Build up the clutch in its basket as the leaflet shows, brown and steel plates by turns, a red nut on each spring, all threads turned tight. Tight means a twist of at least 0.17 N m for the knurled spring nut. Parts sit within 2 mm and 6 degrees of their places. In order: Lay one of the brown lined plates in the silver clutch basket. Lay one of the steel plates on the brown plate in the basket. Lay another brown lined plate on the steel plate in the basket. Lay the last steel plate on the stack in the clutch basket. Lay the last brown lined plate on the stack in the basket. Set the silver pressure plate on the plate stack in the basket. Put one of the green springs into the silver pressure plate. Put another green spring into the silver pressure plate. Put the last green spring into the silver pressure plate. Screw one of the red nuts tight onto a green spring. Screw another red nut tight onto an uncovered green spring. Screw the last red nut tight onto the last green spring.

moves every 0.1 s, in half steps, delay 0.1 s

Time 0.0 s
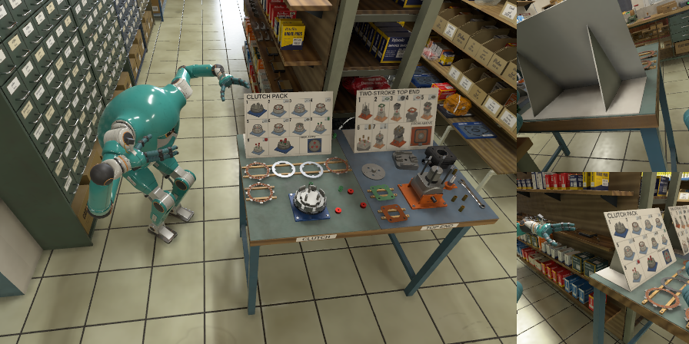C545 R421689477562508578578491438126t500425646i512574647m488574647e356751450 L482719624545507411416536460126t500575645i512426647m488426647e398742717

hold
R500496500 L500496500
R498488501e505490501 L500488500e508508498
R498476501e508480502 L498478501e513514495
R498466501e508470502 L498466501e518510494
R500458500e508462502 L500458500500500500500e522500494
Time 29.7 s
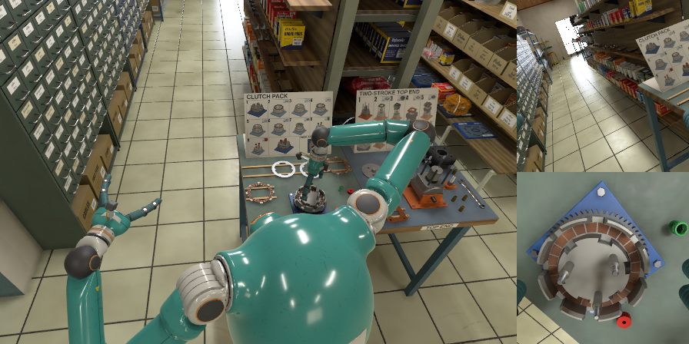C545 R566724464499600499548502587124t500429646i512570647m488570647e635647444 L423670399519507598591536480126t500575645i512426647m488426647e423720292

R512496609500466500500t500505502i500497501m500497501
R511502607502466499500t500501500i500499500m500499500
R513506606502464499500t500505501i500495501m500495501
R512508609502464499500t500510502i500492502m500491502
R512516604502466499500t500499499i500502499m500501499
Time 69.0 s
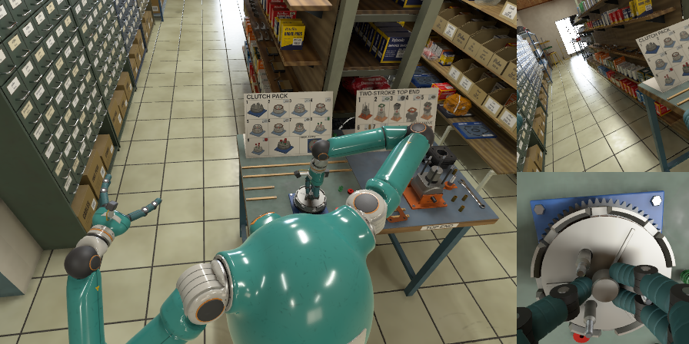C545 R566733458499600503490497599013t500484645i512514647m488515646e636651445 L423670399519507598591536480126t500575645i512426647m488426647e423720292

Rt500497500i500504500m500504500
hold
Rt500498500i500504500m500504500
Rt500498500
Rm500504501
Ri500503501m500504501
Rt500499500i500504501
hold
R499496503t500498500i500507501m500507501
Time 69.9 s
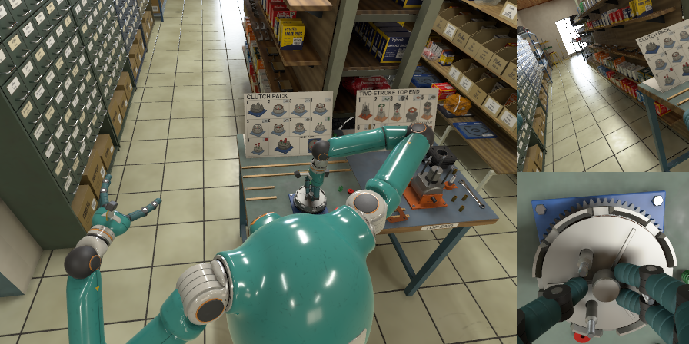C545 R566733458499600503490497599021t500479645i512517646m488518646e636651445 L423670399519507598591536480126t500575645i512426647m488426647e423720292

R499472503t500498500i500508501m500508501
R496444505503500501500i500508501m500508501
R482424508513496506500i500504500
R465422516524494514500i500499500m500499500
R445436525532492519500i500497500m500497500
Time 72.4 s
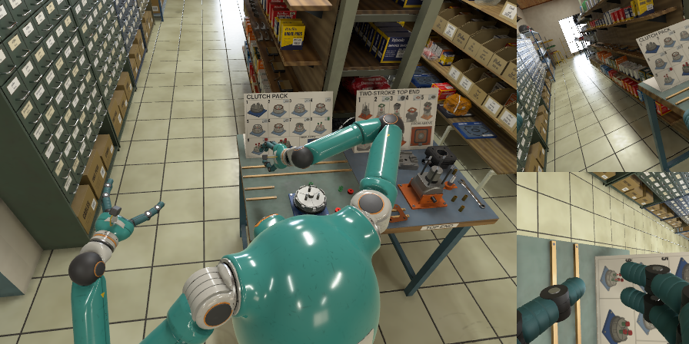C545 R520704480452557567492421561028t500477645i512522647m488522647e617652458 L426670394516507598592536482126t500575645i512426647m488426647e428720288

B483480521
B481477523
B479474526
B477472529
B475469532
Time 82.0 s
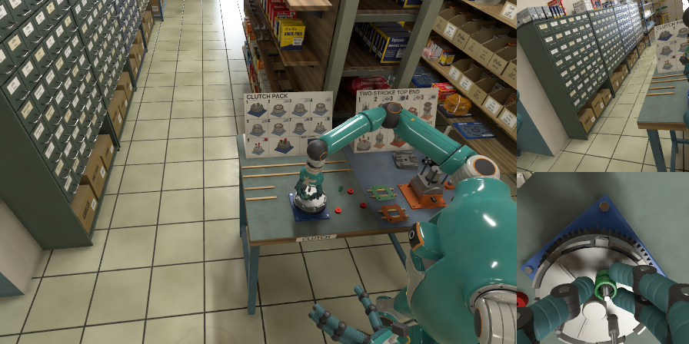C545 R561731454499600500413499549013t500484646i512513647m488515647e628656483 L556670322446507584580536549126t500575645i512426647m488426647e630720245

Rt500497500
hold
hold
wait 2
R507470505500502500500
R519446512500504500500t500497500i500503500m500503500
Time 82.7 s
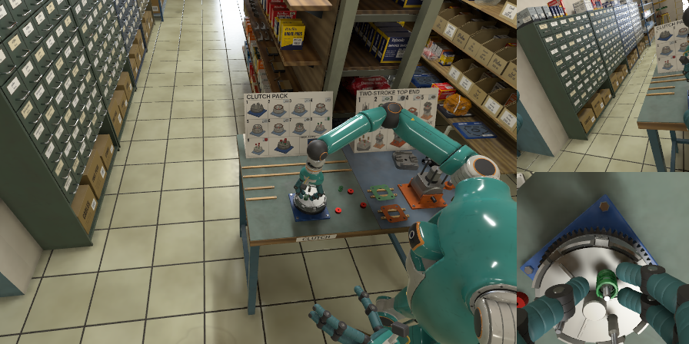C545 R561730454499600500413499549022t500480646i512519647m488519647e628656483 L556670322446507584580536549126t500575645i512426647m488426647e630720245

R546460531500506500500e548468530
R575494549499510498500t500497500i500503500e569480548
R586516561499512498500e582494554
R586526561499512498500e584502549
R587530558499512498500e585502543
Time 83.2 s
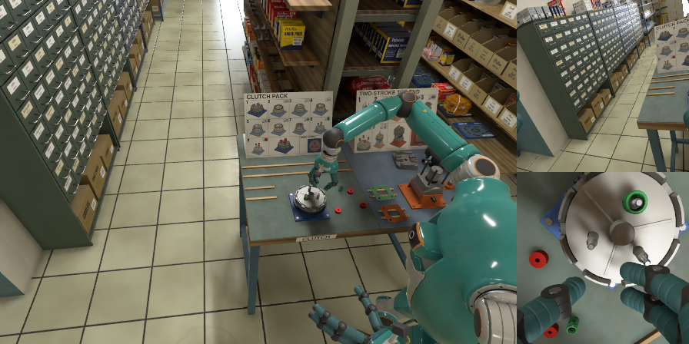C545 R578726465499600500417499556028t500477646i512522647m488522647e642650492 L556670322446507584580536549126t500575645i512426647m488426647e630720245

R587534558500512500500
R584536557500512500500
R577532553500512500500
R557536539499508498500
R534534522499506498500
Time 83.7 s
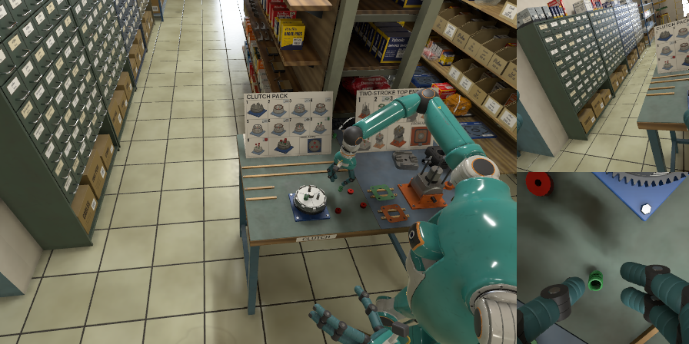C545 R600735480499600500424499565028t500477646i512522647m488522647e665652502 L556670322446507584580536549126t500575645i512426647m488426647e630720245

R515522510
hold
hold
hold
R505522501
R510542501t500505500i500495500m500495500
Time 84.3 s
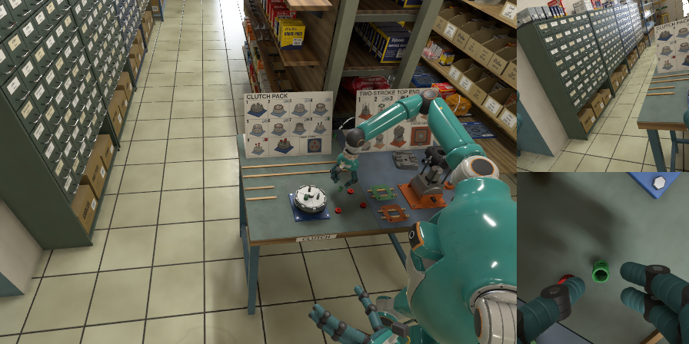C545 R603739482500600500425500566028t500477646i512522647m488522647e669653503 L556670322446507584580536549126t500575645i512426647m488426647e630720245

R510544501t500506500
R503530501i500495500m500495500
R500516500t500506500i500495500m500494500
Rt500506500i500495500m500494500
Rt500506500i500495500m500494500
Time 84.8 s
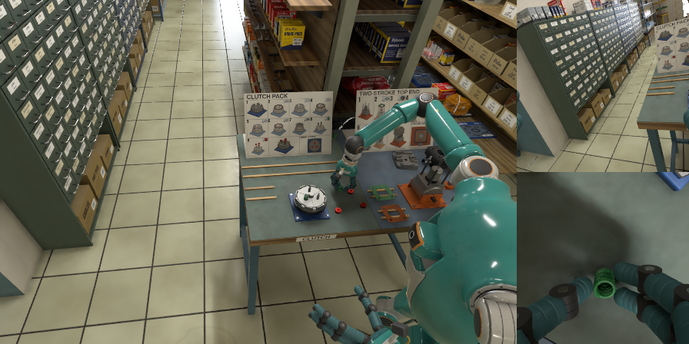C545 R604747482500600500425500566014t500484646i512516647m488515647e668657503 L556670322446507584580536549126t500575645i512426647m488426647e630720245

Rt500502500i500497500m500498500
R500496500t500503498i500497498m500498498
R496478498500498500500t500506497i500495498m500495498e498486497
R485456495500496500500t500509496i500494497m500494497
R460440484500490500500
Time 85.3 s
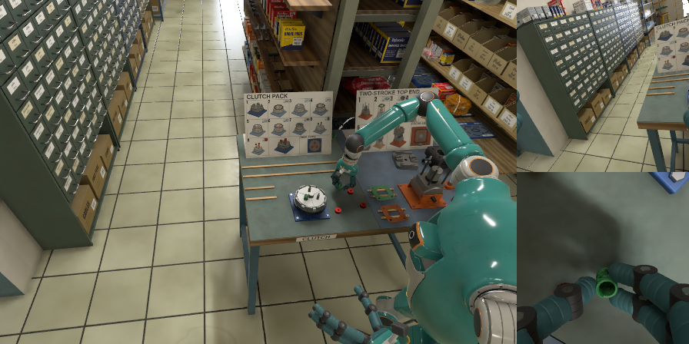C545 R603744482500600500424500565008t500487645i512513646m488512646e668656503 L556670322446507584580536549126t500575645i512426647m488426647e630720245

R437436474500482500500i500494498m500494498
R423442466502478499500
R417446465502478499500
R416448463500480500500
R417450465500480500500e427486462
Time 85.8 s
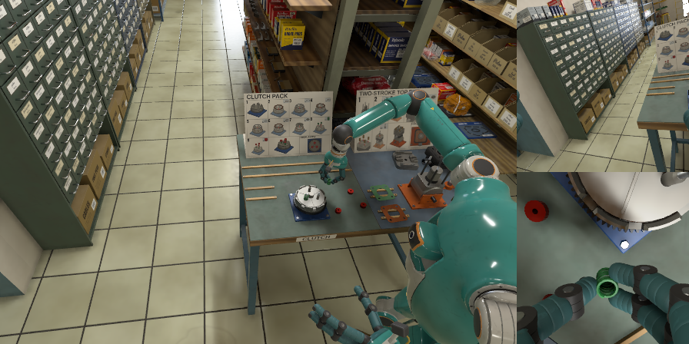C545 R585728474500600500414500551007t500488645i512513646m488512646e655652499 L556670322446507584580536549126t500575645i512426647m488426647e630720245

R420454466500480500500
R425460467500480500500
R445486477500486500500
R467502487501492502500
R488508495
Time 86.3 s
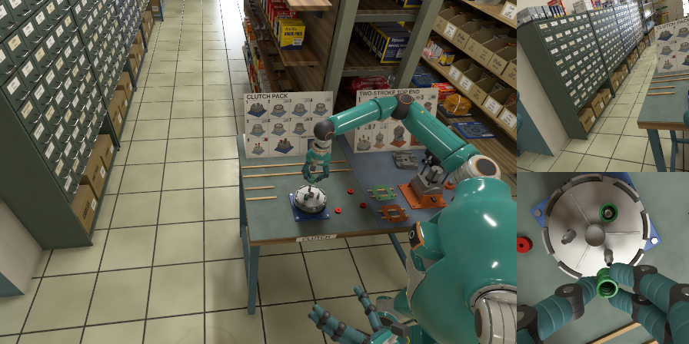C545 R567719466500600500407500537007t500488645i512513646m488512646e637650489 L555670322446507584580536549126t500575645i512426647m488426647e630720245

R497502499
R500500500
hold
hold
R502502499497500502500
R502506496495500503500
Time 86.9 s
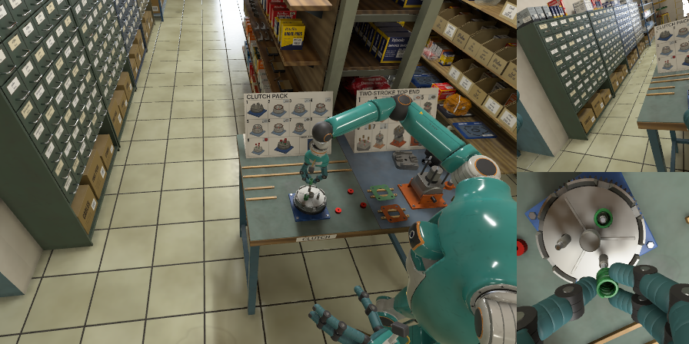C545 R566720465499600500407499536007t500488645i512513646m488512646e636651488 L556670322446507584580536549126t500575645i512426647m488426647e630720245

R502516496
R502526499
R500534500
R500536500
R500532500
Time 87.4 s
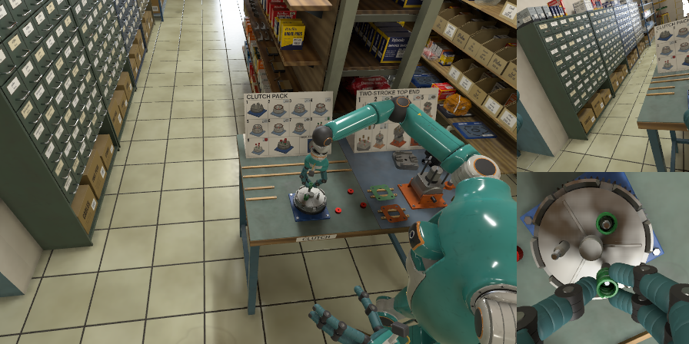C545 R566726465498600498407499536007t500488645i512513646m488512646e636653489 L556670322446507584580536549126t500575645i512426647m488426647e630720245

R500524500t500506498i500495498m500496499
R500514500t500502499i500498499m500499499
Rt500499500i500501500m500501500
Rt500498500i500502500m500502500
Rt500497500i500503500m500503500
